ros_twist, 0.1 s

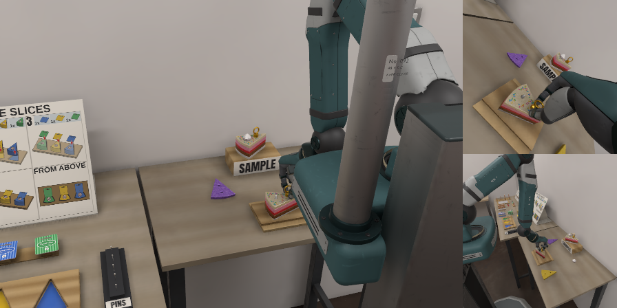R 405 108 72, 0 0 -100, 97 26 0, 4, tips 15 33 125, 16 59 126, 7 44 73. Base. Camera -562 445 785, 84 -16 -51, -17 -98 2

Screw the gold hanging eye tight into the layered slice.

twist: {linear: {x: 0.000, y: 0.000, z: 0.000}, angular: {x: 0.00, y: 0.00, z: 0.00}}
gripper: {position: 0.009}
thumb: {thumb_x: 0.000, thumb_y: 0.000, thumb_z: 0.000}
index: {index_x: 0.000, index_y: 0.000, index_z: 0.000}
middle: {middle_x: 0.000, middle_y: 0.000, middle_z: 0.000}
cmd_vel: {linear: {x: 0.000, y: 0.000}, angular: {z: 0.00}}
